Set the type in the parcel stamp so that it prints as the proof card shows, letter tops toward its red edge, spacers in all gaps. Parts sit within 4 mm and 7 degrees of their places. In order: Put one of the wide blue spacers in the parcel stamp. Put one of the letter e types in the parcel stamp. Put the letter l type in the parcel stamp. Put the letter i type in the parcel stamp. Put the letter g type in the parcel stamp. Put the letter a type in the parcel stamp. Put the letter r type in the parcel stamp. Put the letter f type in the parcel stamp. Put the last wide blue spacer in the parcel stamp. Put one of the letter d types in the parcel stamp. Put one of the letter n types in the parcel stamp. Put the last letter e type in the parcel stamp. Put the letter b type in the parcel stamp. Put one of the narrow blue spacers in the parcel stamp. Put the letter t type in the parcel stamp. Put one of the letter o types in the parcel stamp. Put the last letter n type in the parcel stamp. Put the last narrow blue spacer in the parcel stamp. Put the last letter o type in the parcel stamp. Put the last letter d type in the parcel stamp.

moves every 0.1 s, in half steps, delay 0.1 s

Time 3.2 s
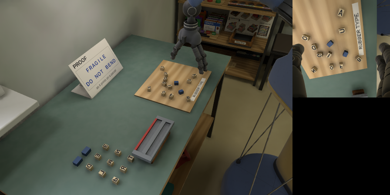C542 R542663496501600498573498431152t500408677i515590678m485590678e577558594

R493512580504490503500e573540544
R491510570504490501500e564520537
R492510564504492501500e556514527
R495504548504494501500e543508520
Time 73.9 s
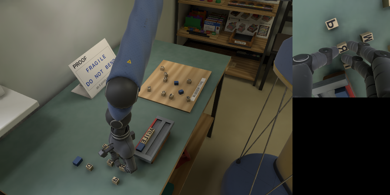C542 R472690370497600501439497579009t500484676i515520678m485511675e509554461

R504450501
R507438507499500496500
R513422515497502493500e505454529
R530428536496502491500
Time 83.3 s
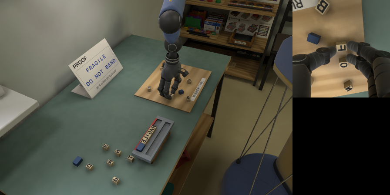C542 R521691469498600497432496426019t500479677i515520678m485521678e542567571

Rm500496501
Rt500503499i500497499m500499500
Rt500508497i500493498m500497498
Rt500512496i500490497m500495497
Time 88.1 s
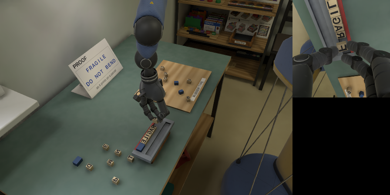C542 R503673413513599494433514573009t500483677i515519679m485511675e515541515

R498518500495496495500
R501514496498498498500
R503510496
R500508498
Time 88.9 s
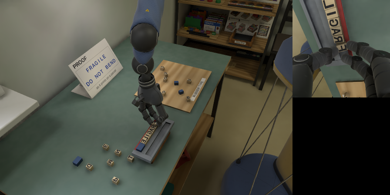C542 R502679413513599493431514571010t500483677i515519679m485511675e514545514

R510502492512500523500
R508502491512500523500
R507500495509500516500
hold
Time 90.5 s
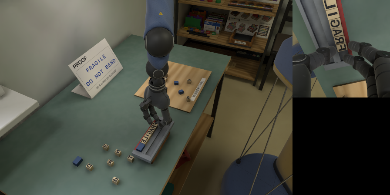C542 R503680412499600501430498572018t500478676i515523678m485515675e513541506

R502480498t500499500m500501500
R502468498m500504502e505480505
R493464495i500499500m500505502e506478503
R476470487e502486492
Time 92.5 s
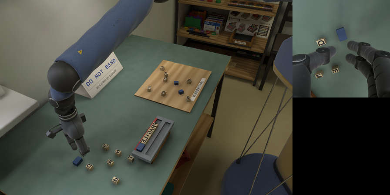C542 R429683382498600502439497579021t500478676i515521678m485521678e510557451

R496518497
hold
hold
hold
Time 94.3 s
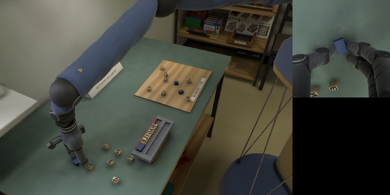C542 R427694380497600502439497579019t500479677i515520678m485520678e510567445

Rt500502500i500499499m500496500
Ri500498499m500501500
Rt500505498i500494498m500498499
Rt500510496i500491497m500495498
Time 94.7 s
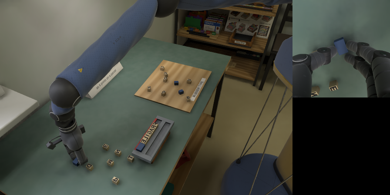C542 R427694380497600502439497579016t500480677i515519678m485518678e510567445

Rt500512495i500489496m500493497
hold
R504490499i500488496m500497499
R504482499t500509497
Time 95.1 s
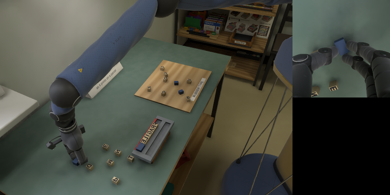C542 R427693380497600502439497579010t500483675i515519678m485512675e510567445

R502470500
R502460500t500508497
R502452498
R506444499500500498500
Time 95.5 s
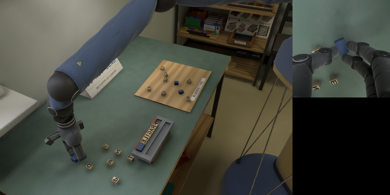C542 R426687380496600502439496579010t500483676i515519678m485511675e510563446

R512426502499500496500
R521414508
R554436527499502496500
R590470542
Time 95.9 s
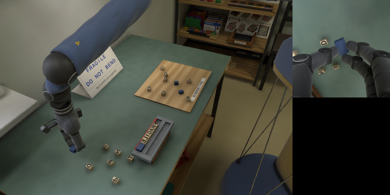C542 R430672381498600501439498579010t500483676i515519678m485511675e510553450

R608492553499502496500
R612496554497502493500
R614498552
R616498553499502494500
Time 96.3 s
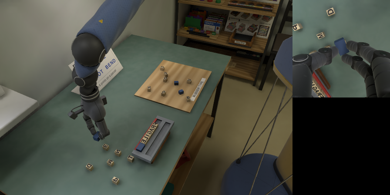C542 R452670392500600500440500580010t500483676i515519678m485511675e509544475

R618500553499502494500e508490595
R616500555498502491500e510494587
R616500555
R616500553499502494500
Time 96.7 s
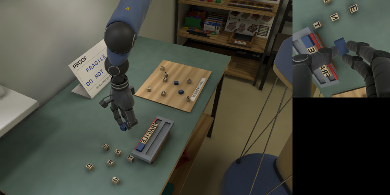C542 R479670406503600498441503581010t500483676i515519678m485511675e512540501

R612500552499502494500
R605500549499500494500
R588506541499500494500i500486495m500499500
R567512531e509510538
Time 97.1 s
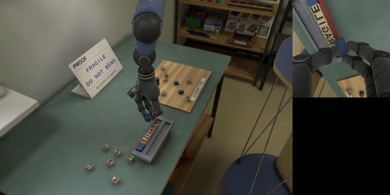C542 R499670415505600497442505581010t500483676i515519678m485511675e515540514

R545516519e504510521
R523516506
R510512502
R504504499500500498500
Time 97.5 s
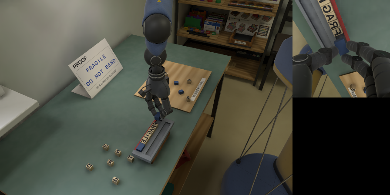C542 R507674419506600497442506581010t500483676i515519678m485511675e516541519

R502496498
hold
hold
hold
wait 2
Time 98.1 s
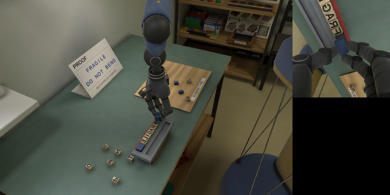C542 R507674419507600497442507581010t500483676i515519678m485511675e516542519

R502498498
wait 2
R501506494498502500500
R500512492496504497500
R499514494496502497500
R499512496
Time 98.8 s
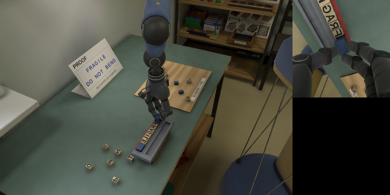C542 R506676418508600496443508582010t500483676i515519678m485511675e516544519

R498510498
R498508498500500502500
R498506500
R500506500
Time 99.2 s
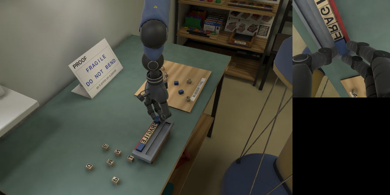C542 R506678417508600495443509582010t500483676i515519678m485511675e515546519

R502502498503500505500
R505500497506500511500
R507500495506500513500
R507500495506500511500
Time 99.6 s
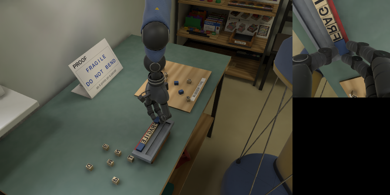C542 R506679417503600497443504582010t500483676i515519678m485511675e514545516

R505500497505500507500
R502498498
hold
hold
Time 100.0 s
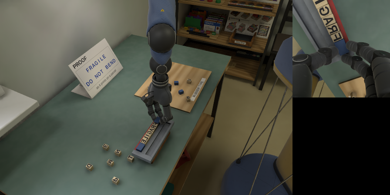C542 R506680417499600499443500582010t500483676i515519678m485511675e514545514

Rt500506498i500490497
Rt500502499i500497499
Rt500499500i500501500m500501500
Rt500498500i500502500m500503500
Rt500498500i500502500
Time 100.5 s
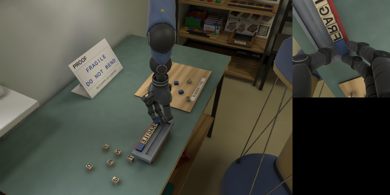C542 R506680417499600499443500582011t500481676i515520678m485511675e514545514

hold
hold
R502492498i500501500
R502486498
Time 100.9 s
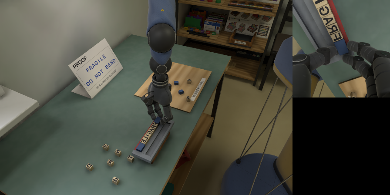C542 R506680417499600499443500582015t500479676i515521678m485513675e514545514

R502474498m500503501
R501464496t500499500i500499500m500505502
R488466488m500506503
R472474478t500498501e498484477
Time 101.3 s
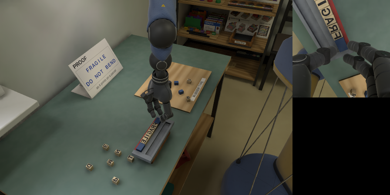C542 R506675417499600499443500582017t500479676i515522678m485516676e515542515

R452484464502498500500m500503501
R432490452
R419498442
R410498436502498502500
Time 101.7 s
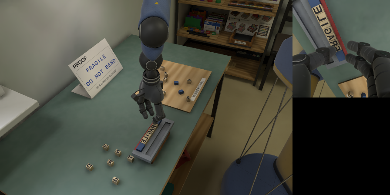C542 R493672409499600500442499582021t500477677i515521678m485520678e512540504

R407498433
R405498433e488510414
R407502433501498504500
R407504433
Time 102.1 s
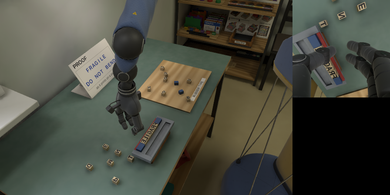C542 R473672395499600501441499581021t500477677i515521678m485521678e510542485

R407510433499498504500
R406514435499498504500
R414522441501498504500
R423532445501498504500
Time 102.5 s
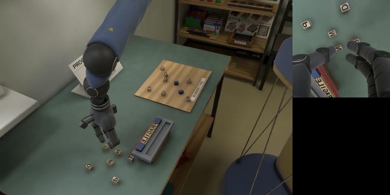C542 R453675381499600501440498580021t500477677i515521678m485521678e509548464

R441538456
R463540472
R480532486
R493522495
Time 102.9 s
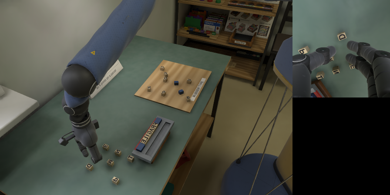C542 R441683373498600502440497580021t500477677i515521678m485521678e510557451

R500510500
R502502498
hold
hold
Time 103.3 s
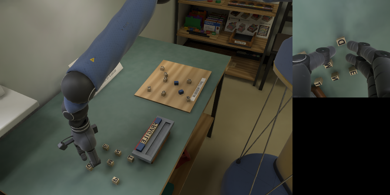C542 R441686373497600502440497580021t500477677i515521678m485521678e510558451

R499512496500498500500t500498500i500502500m500502500
R495524493
R497528493
R501522496
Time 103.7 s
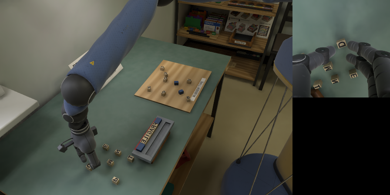C542 R440689372497600501439497579024t500476677i515522678m485522678e510560449

R502514500
R502508500
R502504500
hold
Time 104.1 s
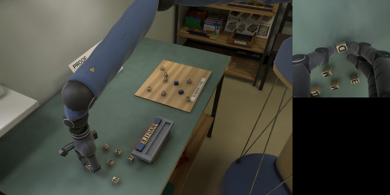C542 R440693372497600501439497579025t500475677i515523678m485523678e510563448

hold
hold
Rt500506500i500494500m500495500
hold
Rt500506500i500494500m500495500
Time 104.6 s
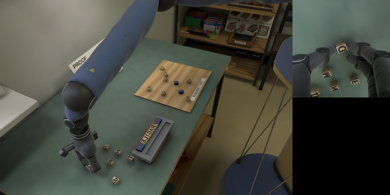C542 R440693372497600501439497579019t500478677i515520678m485520678e510563448

Rt500502499i500498499m500499499
Rt500506497i500495497m500497498
Rt500510495i500491496m500494497
R502494498t500511496i500490497m500493498
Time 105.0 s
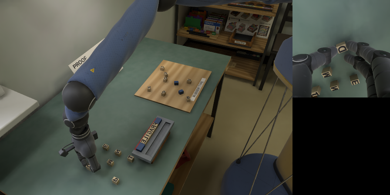C542 R440693372497600501439497579013t500482676i515519678m485515676e510563448

R504486499i500489497
R504476499
R502466498i500486495
R504458499502500500500m500499500
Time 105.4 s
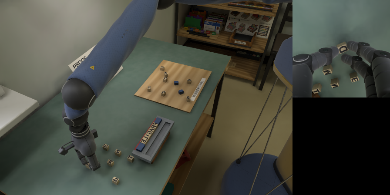C542 R440690372497600501439497579009t500484676i515520679m485510675e510562448

R508452500502500502500
R520448500503500505500
R536438503503502507500
R562440504505502507500
